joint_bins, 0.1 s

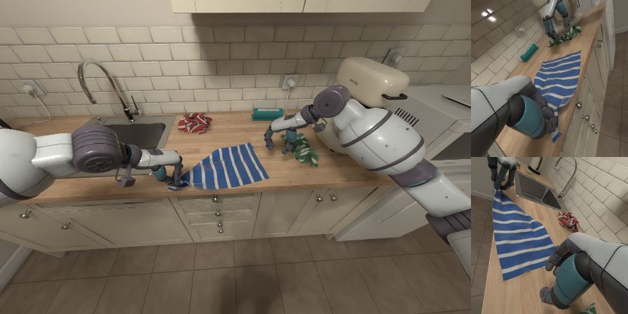R joints 63 51 -32 113 75 -78 -11, 665 -224 1015, 0 -1 -100, 60 80 -1, 36, tips 21 30 153, 30 86 154, 6 86 155. L joints 115 70 -104 133 67 -46 26, 551 182 991, 1 0 -100, -71 70 -1, 0, tips 20 -49 154, 30 -60 154, 5 -63 154. Torso joints 483. Base. Head -5 45. Camera 195 -7 1449, 70 -6 -71, -9 -100 0

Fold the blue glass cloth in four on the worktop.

125 128 126 135 122 128 138 76 128 128 128 128 128 128 128 128 128 128 128 128 128 128 128 128 0 128 128 128 128 128 128 128 128 128 128 128 128 128 128 128
